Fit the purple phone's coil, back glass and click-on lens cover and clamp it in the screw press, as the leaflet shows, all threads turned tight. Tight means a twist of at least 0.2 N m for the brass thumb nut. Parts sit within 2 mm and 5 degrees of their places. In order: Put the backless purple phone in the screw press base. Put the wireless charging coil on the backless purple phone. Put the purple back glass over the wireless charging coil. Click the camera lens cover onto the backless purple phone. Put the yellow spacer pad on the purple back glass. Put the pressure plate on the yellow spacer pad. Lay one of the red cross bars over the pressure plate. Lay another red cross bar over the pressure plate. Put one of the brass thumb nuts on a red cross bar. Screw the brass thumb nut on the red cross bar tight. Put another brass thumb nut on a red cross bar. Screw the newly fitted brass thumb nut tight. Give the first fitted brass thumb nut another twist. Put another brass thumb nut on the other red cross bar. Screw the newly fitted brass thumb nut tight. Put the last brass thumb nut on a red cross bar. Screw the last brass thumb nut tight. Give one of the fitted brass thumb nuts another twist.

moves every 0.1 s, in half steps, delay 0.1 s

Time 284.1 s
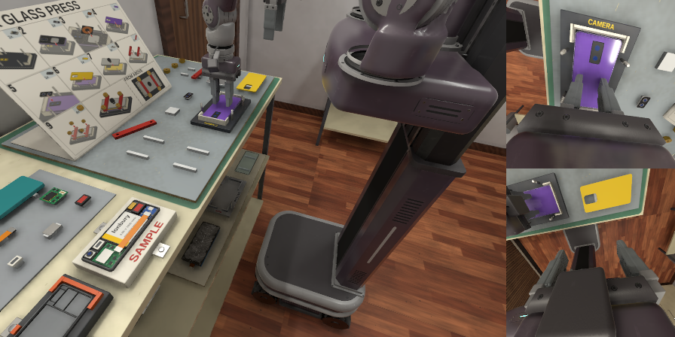C543 R518552450501600500535500594094e555438444 L482589420500600500405500531030e506469396

R423532486501552502500 L509452447
R400542482501566502500 L512466417
R385548479499576502500 L517478390
R378552477499580502500 L521486372
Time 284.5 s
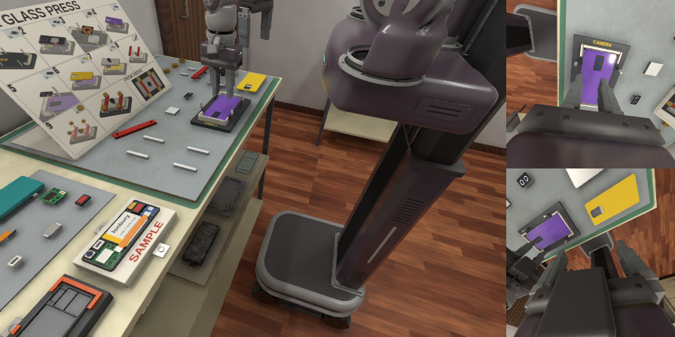C543 R503559448502600500564499577094e542444444 L483581410500600500405500531030e508461389

R378550479501582502460 L523492365
R379550481501582504460 L523494363
R381550480499578504460 L522494366
R388550482499574504472 L521494378
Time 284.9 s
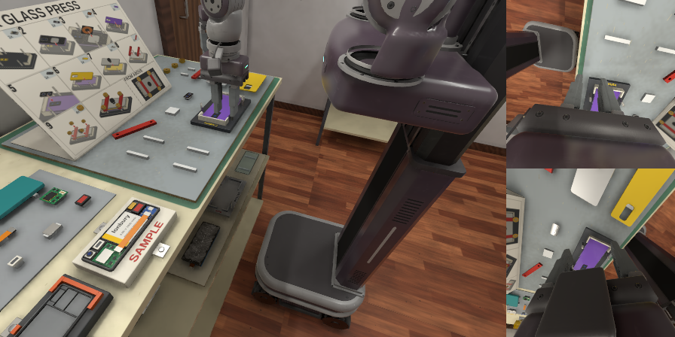C543 R474572444502600500598498520049e518465442 L488579378500600501405500531030e506454368

R399550485501568504500 L518496396
R423548488501552504500 L513496425
R448544493499536504500 L511496453
R474536497499520504500 L506496479
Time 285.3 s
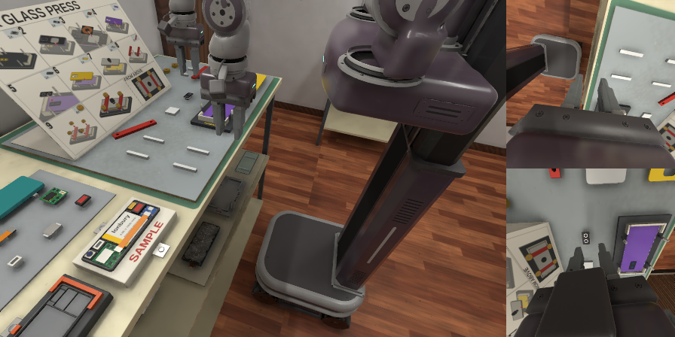C543 R456581441502600500598498480030e509480440 L491578360500600500405500530030e505452358

R492530500 L502498493500500500500
R498522501 L502498499
R500512500
R502504499
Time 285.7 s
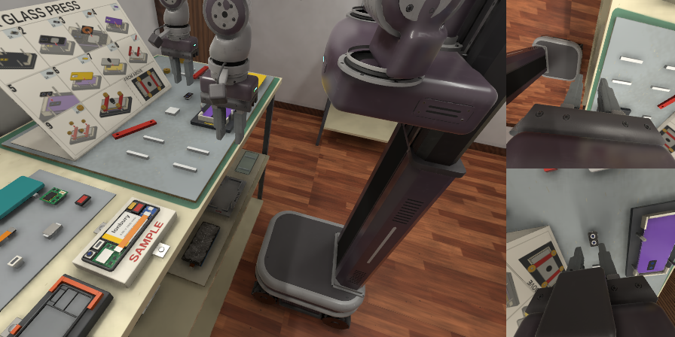C543 R452589440500600500596500471030e506488440 L491578357500600500405500531030e506452355

R502500501
hold
hold
hold
hold
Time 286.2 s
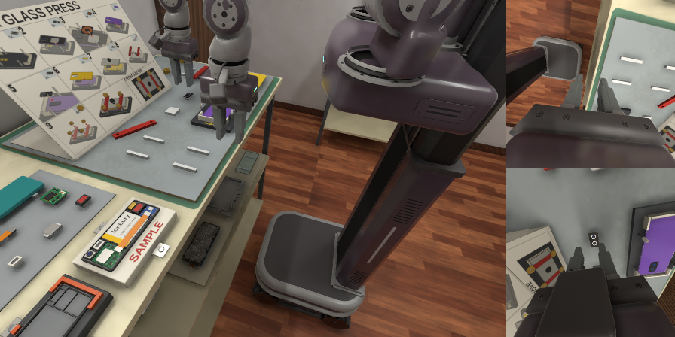C543 R452589440500600500596500471030e506488440 L491578357500600500405500531030e505452355

hold
hold
hold
R504498501
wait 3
R504502501
R509508501500502500500
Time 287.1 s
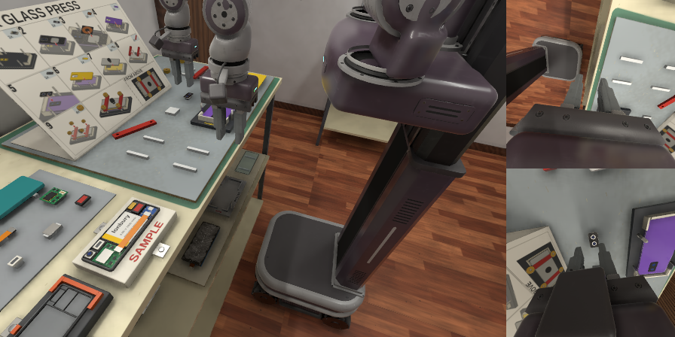C543 R452589440500600500596500471030e506487440 L491578357500600500405500531030e505452355

R513518502
R514526504500504500500
R511532503
R507534502500502500500
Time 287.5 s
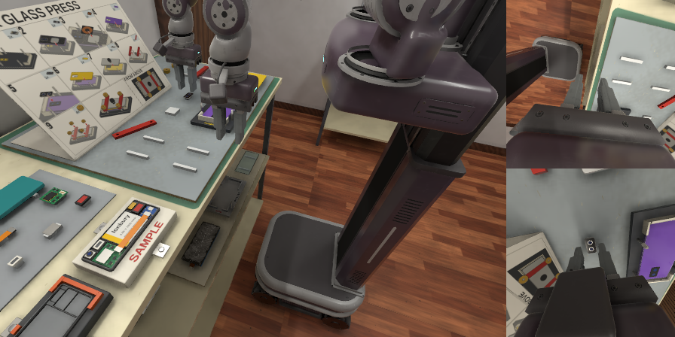C543 R455595441500600500595500469030e506490440 L491578357500600500405500531030e505452355

R505528503
R502520501
R502512499
hold
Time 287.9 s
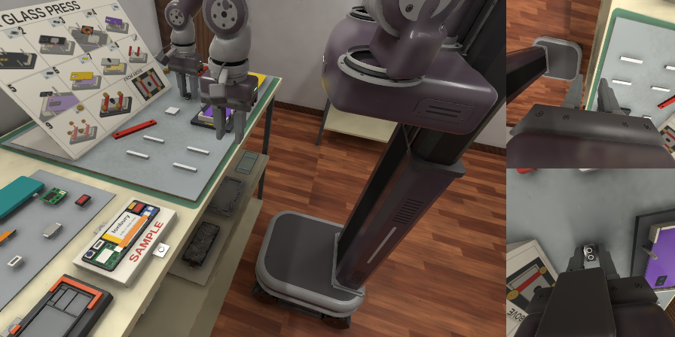C543 R455600441501600500595500469030e505494440 L491578357500600500405500531030e505452355

R502500501
R502498501500500500470
hold
hold
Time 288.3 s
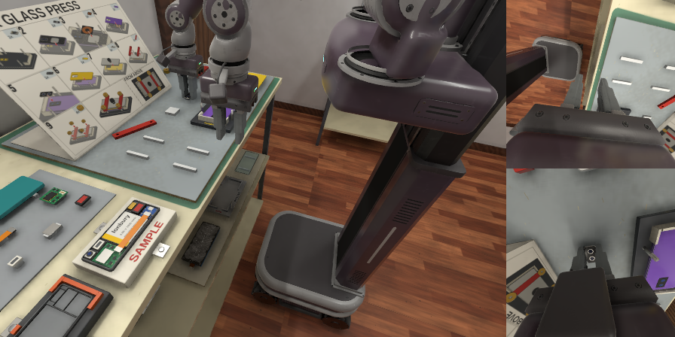C543 R455600441501600500595500469020e505494440 L491578357500600500405500531030e505452355

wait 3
R502490501
R502480501
R502464499
R504452499
